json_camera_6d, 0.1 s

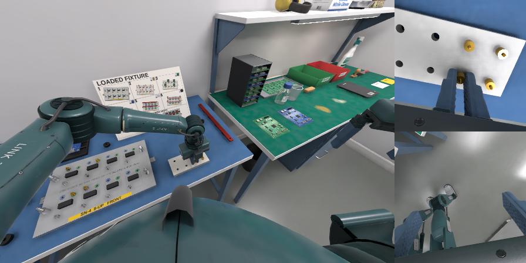R 420 42 328, 0 70 71, 96 21 -21, 110. L -11 128 580, 0 69 72, 90 -31 30, 11. Base. Camera 533, 0 -70 -72
{"right": {"position": [0.420, 0.042, 0.328], "rotation": [0.293, -0.683, 0.670, 0.956, 0.205, -0.208], "gripper": 0.110}, "left": {"position": [-0.011, 0.128, 0.580], "rotation": [-0.430, -0.649, 0.627, 0.903, -0.309, 0.299], "gripper": 0.011}, "base": [0.000, 0.000, 0.000]}

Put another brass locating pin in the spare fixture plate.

{"right": {"position": [0.420, 0.042, 0.328], "rotation": [0.292, -0.681, 0.671, 0.956, 0.207, -0.207], "gripper": 0.110}, "left": {"position": [-0.013, 0.124, 0.576], "rotation": [-0.430, -0.649, 0.627, 0.903, -0.309, 0.299], "gripper": 0.000}, "base": [0.000, 0.000, 0.000]}
